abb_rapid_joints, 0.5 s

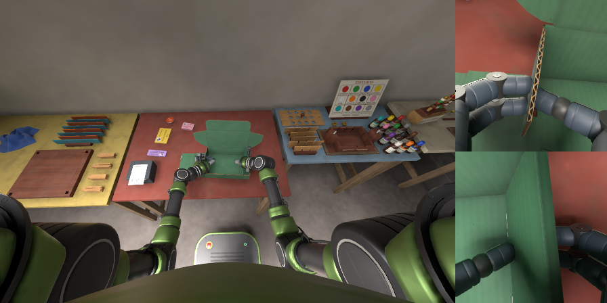R joints -8 -3 93 35 -60 80, 555 -124 23, 50 -10 -86, -8 -99 7, 22, tips 0 -21 126, 12 18 130, -12 17 130. L joints -2 -6 84 73 -48 25, 589 114 37, 85 -12 -51, -11 -99 5, 0, tips 0 7 129, 12 -6 130, -12 -8 131. Torso joints 670. Base. Camera 101 -1 881, 52 -1 -85, -2 -100 0
T_ROB_R: MoveAbsJ [-7.6,-2.9,93.4,35.5,-60.3,80.5], vmax, fine, tool0;
T_ROB_R: g_MoveTo 21.6;
T_ROB_R: Set_thumb [0.0,-21.1,126.2];
T_ROB_R: Set_index [11.5,17.9,129.5];
T_ROB_R: Set_middle [-11.5,17.3,129.6];
T_ROB_L: MoveAbsJ [-1.6,-6.0,83.8,73.0,-48.4,25.0], vmax, fine, tool0;
T_ROB_L: g_MoveTo 0.0;
T_ROB_L: Set_thumb [0.0,6.9,128.6];
T_ROB_L: Set_index [11.5,-6.4,129.8];
T_ROB_L: Set_middle [-11.5,-8.3,130.5];
Set_torso [670.2];
Set_base [0.0,0.0,0.0];

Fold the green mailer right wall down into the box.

T_ROB_R: MoveAbsJ [-7.1,-3.0,93.2,35.7,-60.4,80.0], vmax, fine, tool0;
T_ROB_R: g_MoveTo 6.6;
T_ROB_R: Set_thumb [0.0,-5.3,116.4];
T_ROB_R: Set_index [11.5,5.4,124.2];
T_ROB_R: Set_middle [-11.5,4.8,124.4];
T_ROB_L: MoveAbsJ [-1.6,-5.9,83.5,73.6,-48.4,24.4], vmax, fine, tool0;
T_ROB_L: g_MoveTo 0.3;
T_ROB_L: Set_thumb [0.0,-9.2,117.4];
T_ROB_L: Set_index [11.5,8.7,118.0];
T_ROB_L: Set_middle [-11.5,7.5,120.1];
Set_base [0.1,0.1,0.0];
